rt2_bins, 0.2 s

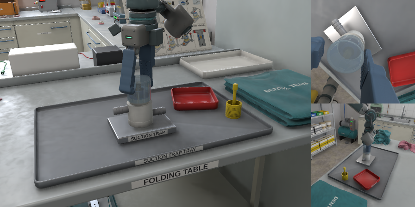R 724 103 124, 1 0 -100, 37 -93 0, 70. Base. Camera 142 516 379, 73 -55 -40, -62 -79 -3

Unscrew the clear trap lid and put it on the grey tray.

0 128 128 128 128 128 128 165 128 128 128
